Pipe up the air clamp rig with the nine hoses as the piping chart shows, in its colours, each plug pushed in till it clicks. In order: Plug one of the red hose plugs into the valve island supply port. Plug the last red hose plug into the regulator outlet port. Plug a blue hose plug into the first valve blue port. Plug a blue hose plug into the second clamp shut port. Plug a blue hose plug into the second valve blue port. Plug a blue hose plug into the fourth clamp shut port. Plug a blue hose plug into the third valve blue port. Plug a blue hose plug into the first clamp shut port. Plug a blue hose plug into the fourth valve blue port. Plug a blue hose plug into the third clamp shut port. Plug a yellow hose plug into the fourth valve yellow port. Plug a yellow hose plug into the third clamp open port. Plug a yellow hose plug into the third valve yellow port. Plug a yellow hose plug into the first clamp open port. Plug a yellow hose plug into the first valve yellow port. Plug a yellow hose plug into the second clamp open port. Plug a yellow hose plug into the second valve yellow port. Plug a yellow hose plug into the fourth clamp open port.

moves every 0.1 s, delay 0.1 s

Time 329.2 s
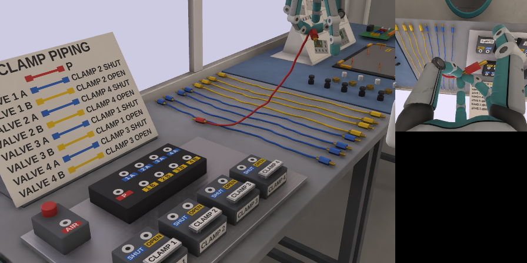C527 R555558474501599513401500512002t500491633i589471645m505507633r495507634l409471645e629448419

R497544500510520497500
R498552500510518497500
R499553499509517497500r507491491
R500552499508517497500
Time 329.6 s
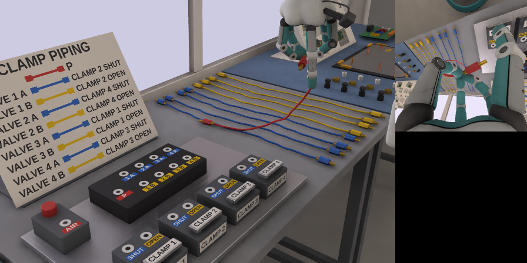C527 R553577475512596526409500542002t500491633i589471645m506507633r495507634l409471645e610448428

R500552499507515496500
R499550499506512497500
R499548498504509498500
R500545497502506499500
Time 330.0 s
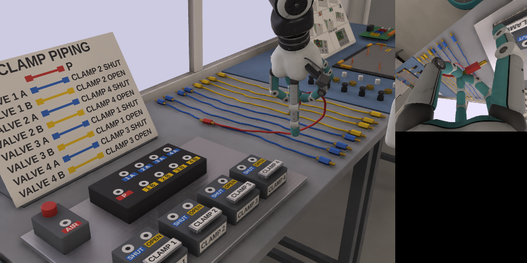C527 R553600474524592531420500560002t500491633i589471645m506507633r495507633l409471645e585457437

R499540497
R500530498
R500521499
R501513499
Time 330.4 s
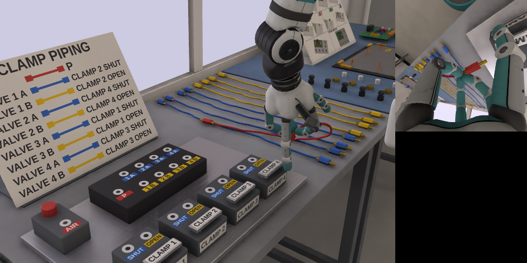C527 R552617473526591532422500563002t500491633i589471645m506507633r495506633l409471645e572466441

R501507499t500509493i499500500m495493494r505493494l501500500
R501503500t500506495i499500501m496496496r504496495
Rl501500500
R501499500l502500500
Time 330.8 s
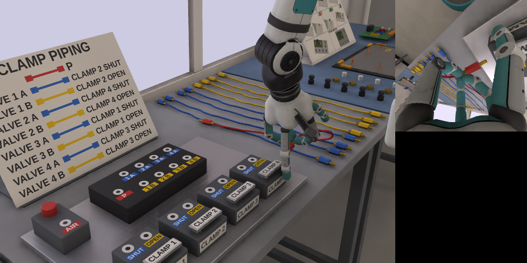C527 R552620473525591532422500563002t500491634i589471645m506507633r495507634l410471645e570467441

Rm496495496l501500500
R501499499r504495496
R499501494501500500500i500500499
R497504490
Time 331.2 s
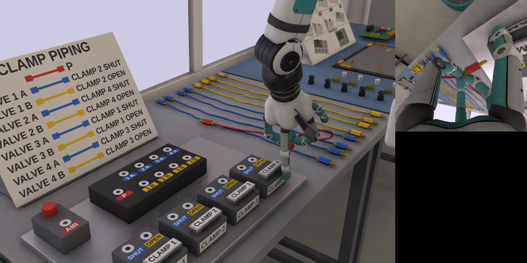C527 R552620472525591532422500562002t500491634i588471646m506507633r494507634l411471645e569467441

R497504492
R499503496
R500502498i501500500
R500500498
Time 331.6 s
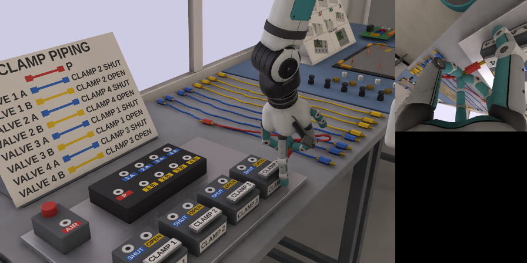C527 R550622469525591533422500562002t500491634i589471645m506507633r494507634l411471645e567469439

R499496497
R497493496t500507494m496494495r505494494
R496492496t500508493m495493494
R496492495t500510492r506493493
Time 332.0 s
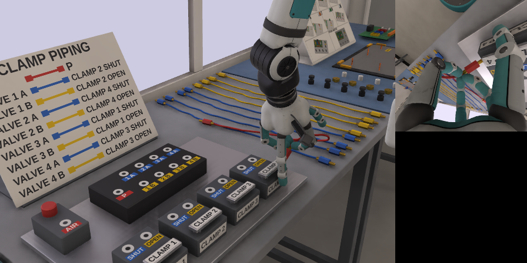C527 R549620468525591532422499563002t500491633i589471645m506507633r494507633l411471645e568467438

R496492494m494492493r506492493
R496493494t500511491m493491492r507491492
R496494495t500508493i502499499m495493494r505494494l498499499
R495494494t500506495i505498498m496496496r504496496l495498498
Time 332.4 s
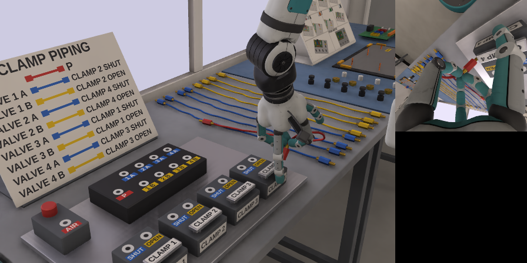C527 R547617465525591533422499563002t500491633i589471645m505507633r494506633l411471645e569466436

R495495493t500505496i509497496m497497497r503497497l491497496
R495496494i509497495l490497495
R495497494m497496497l494498496
R496498495i502500498r504496496l499500499
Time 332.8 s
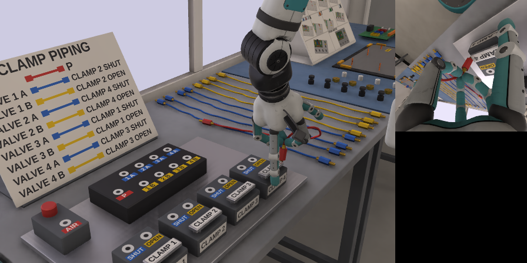C527 R544616463526591533422499563003t500491634i599468640m505508633r494507633l401468640e570466434

R502497501t500506495i499501500m497495496
R507496507t500507494i498501501m496494495r505495495l502501501
R506496506t500508494i496501502l503501502
Rt500507495i495501503m497495496l505502503
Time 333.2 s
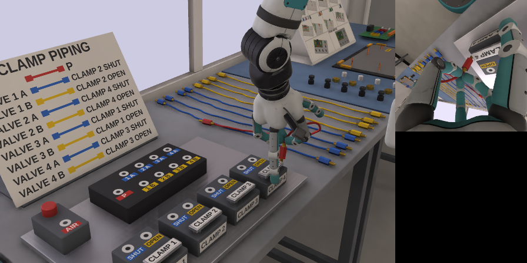C527 R545614464525591532422500562003t500491634i597469641m505508633r494507634l403468641e571465434

Ri495502503l506502503
Ri495502503l505502503
R501497501i496501502l504501502
R502488501
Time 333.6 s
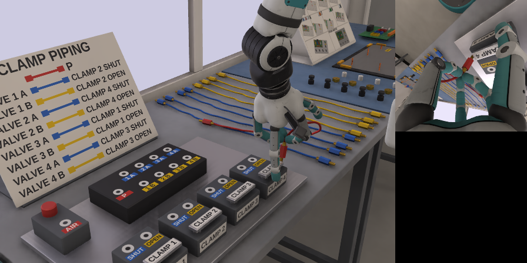C527 R545614464525591532422500562003t500491634i592471644m505508633r494507634l409470644e571464434

R501477500499500500500
R495470499i498501501l501501501
R488468498t500506495
R475472494501499499500
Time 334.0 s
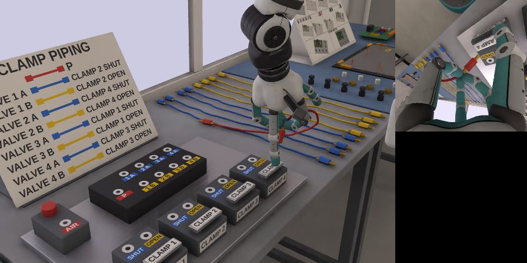C527 R542602464525591532422500562002t500491634i589471645m505507633r494507634l410471645e580459432

R463478491502498498500t500507494m496494495l501500500
R456482489502497498500t500508493m495493494r506494494
R453484488502497499500t500506495m496495496r505495495
R452484488502497499500
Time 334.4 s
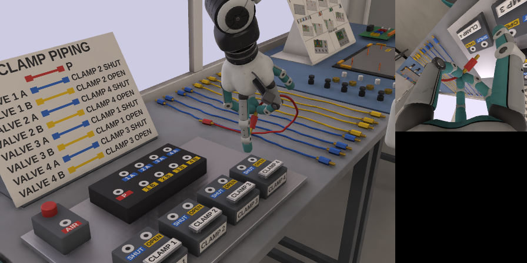C527 R523594459526590536419500559002t500491633i589471645m505507633r494507633l411471645e575461429

R452484488502497499500
R452484488502497499500
R451485487502497499500
R452484487502497499500
